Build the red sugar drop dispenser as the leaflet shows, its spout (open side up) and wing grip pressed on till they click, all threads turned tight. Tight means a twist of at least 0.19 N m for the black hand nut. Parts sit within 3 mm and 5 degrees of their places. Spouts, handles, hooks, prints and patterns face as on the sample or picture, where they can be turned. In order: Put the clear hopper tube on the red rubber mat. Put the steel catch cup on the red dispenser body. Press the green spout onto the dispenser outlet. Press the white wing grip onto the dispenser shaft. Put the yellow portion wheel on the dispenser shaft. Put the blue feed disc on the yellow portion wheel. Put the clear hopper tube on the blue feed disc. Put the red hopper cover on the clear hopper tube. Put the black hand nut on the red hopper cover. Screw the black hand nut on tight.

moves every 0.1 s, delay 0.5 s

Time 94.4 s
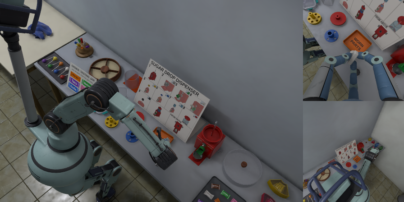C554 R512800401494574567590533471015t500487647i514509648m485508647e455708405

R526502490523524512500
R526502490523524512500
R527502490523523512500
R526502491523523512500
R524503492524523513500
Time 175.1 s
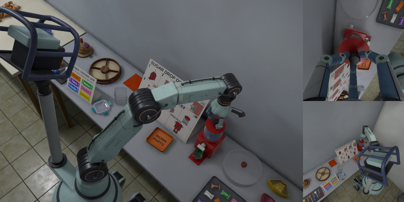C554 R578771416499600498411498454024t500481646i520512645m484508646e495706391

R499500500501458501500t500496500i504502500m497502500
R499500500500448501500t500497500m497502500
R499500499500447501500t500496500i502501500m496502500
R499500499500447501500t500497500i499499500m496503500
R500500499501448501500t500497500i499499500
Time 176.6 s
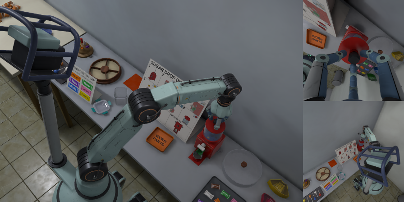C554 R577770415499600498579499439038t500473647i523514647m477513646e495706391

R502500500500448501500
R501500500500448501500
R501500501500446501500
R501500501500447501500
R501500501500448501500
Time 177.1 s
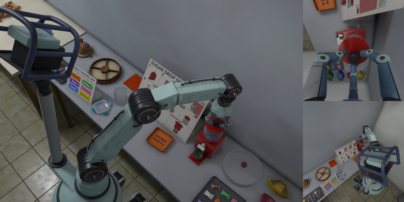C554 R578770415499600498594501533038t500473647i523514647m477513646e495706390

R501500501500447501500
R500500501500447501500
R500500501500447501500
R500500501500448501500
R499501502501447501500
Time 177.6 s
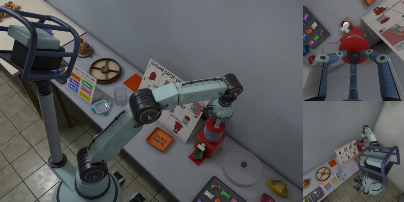C554 R578770415499600498525502597038t500473647i523514647m477513646e496707391

R499501502501448501500
R499500501500447501500
R499499500500447501500
R499499500500451501500
R499500500500470500500
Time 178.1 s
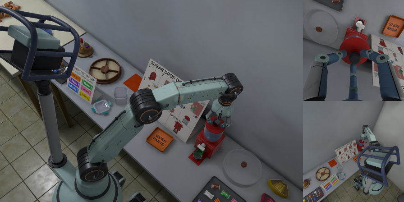C554 R578770415499600498433501575038t500473647i523514647m477513646e496707391

R500500500500489500500
hold
hold
Rt500505500i495497500m504498501
hold
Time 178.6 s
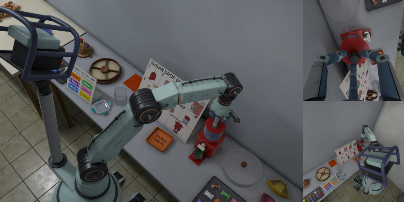C554 R578770416499600497400498491038t500473647i523514647m477513646e496707391

Rt500505500i495497500m504498500
Rt500505500i499499500m506497500
Rt500505500i500500499m506497499
Rt500505500m505497500
Rt500501500i497498499m502499499
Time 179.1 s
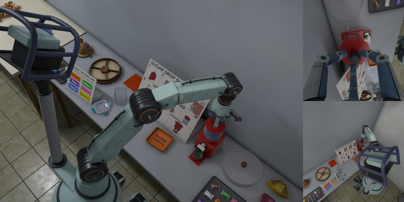C554 R578770416499600498401498488034t500475647i522513647m478512647e496707391

Rt500511495i482489492m515491492
Rt500522487i469482481m528484480
Rt500526484i466481476m531482476
Rt500520488i472484482m526486482
Rt500519489
R500499500501503500500i472483482m526487483
R500499500500522499500
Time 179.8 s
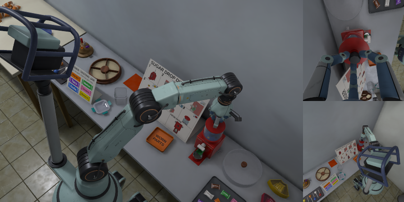C554 R578770416499600498401498488024t500481647i520512647m484509647e496707391

R501499500500542499500
R501499500500551499500t500521488i470482480m528486481
R501499499500553499500t500524487i467481477m530485478
R501499499499553499500t500526484i464480473m533483474
R500499499499553499500t500527483i463479471m534482472
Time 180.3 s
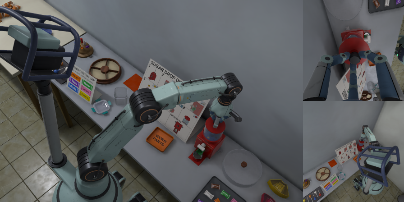C554 R578771416499600498401498489022t500483646i519511647m485508646e496707391

R500499499500553499500
R500499499500553499500m534483473
R500499499500553499500
R500499500499553498500
R499499500499553499500
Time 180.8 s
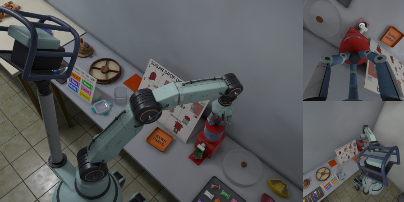C554 R578771415499600498429501570021t500483646i519511647m485508646e496707391

R499499500500553499500
R499499500500553499500
R499499500499553499500
R499499501499553499500
R499499501499553498500
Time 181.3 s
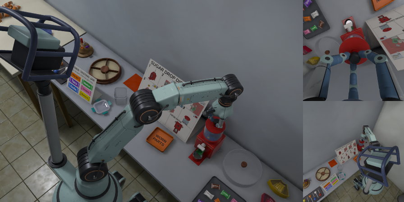C554 R578771415499600498520502598021t500483646i520510646m486508646e496707391

R499498501499553498500
R500498501500553499500
R500499501500553499500
R500499502499553499500i463480472m535485472
R500498502499553499500
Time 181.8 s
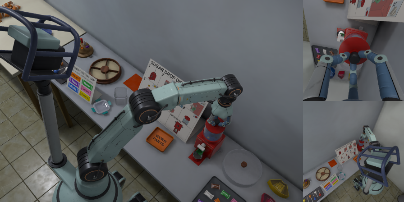C554 R578771414498600498593502537021t500483646i519510646m485507646e496706390

R501498502500553499500
R501498501500553499500
R501498501500554499500
R502499501499553499500
R502498501499553499500
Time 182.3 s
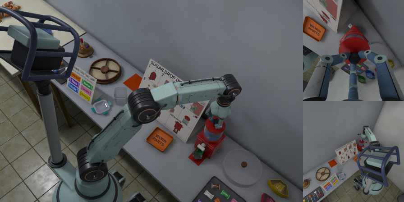C554 R577771415499600498582500442021t500483646i519511646m485507646e495706391

R503498501500553499500i461483472m532481473
R503499500500551499500
R502498499500539499500
R502498499499526499500
R502498499500519500500t501527483i460483471m532480473
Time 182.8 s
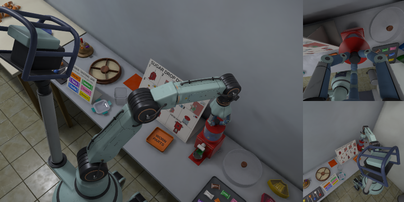C554 R577771416499600498497498400021t500483646i521509646m487510646e495706391

R501498499500518500500
R501498499500518499500
R501498499500516499500t501527483i459484471m531479473
R501498499500510500500t501526483i459485471
R501498498500504500500t501526483i458485471
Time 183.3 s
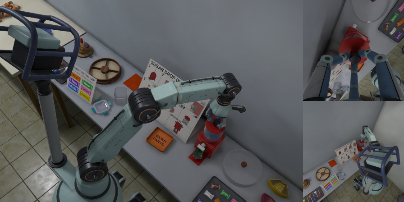C554 R577771416499600498428498431021t500483645i521509647m487510646e495706391

Rt501526484
Rt501526484i458485471
Rt501520489i468485481m524483482
Rt500507497i487496495m509494495
Rt500499500i501500500m499500500
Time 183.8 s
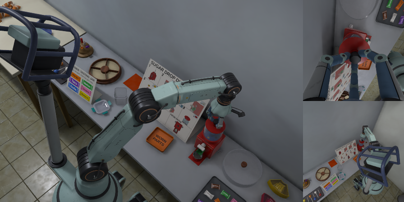C554 R577771416499600498411498454021t500483645i522509647m487510646e496707391

Rt500497500i502502500m497502500
Rt500496500i504503500m496502500
Rt500493500i504504500m492503500
R500500500t500492500i501503500m491503500
Rt500495500i499501499m494501500
hold
R500500500500499500500
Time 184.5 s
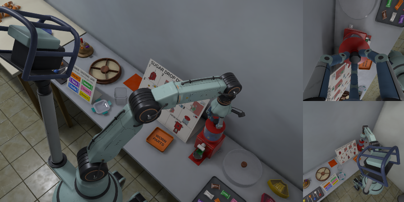C554 R578771416499600498411498455026t500481646i523510647m485512646e496706391

R500500500500494500500i499500500
R499500500500475501500
R499500500500455501500
R499500499501447501500
R499500499501445501500
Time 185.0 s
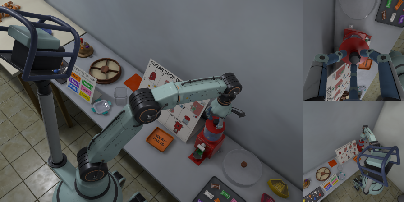C554 R578770416499600498411498455039t500473646i525513646m476514646e496706391

R499500499500445501500
R499500499500445501500
R500500499500445501500
R500500498501444501500
R500499498501445501500
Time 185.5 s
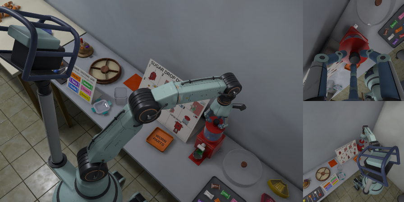C554 R577770416499600498449498414039t500473646i524513646m476514646e495706391

R500499499500449501500
R500500500500467501500
R500500500
hold
hold
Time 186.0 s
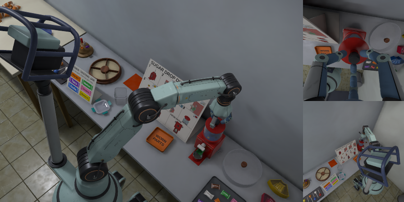C554 R577770415499600498548499412039t500473646i524513646m476514646e495706391

Rt500503500i496498500m504498500
hold
Rt500503500i496498500m504498500
Rt500503501i500501500m504498500
Rt500503501i500501500m504497500
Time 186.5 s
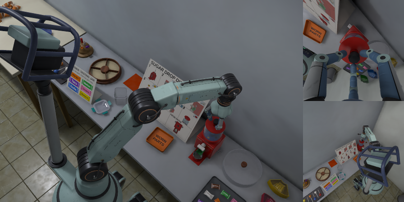C554 R577770415499600498584500446039t500473646i524513646m476514646e495706390

Rt500504500
Rt500505500m504497500
Rt500505500m499500500
Rt500501499i498499499m501499499
Rt500511494i484491492m515491491
Rt500521488i472483483m528484481
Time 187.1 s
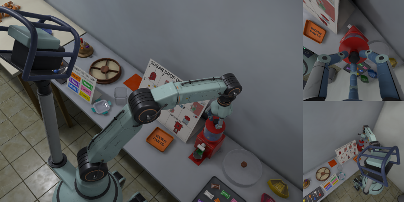C554 R577770415499600498584500446030t500477647i522513647m481511646e495706391

Ri474484484m527484482
Ri476485485m525485483
Rm525485484
R500499500500503499500
R500499501500519499500
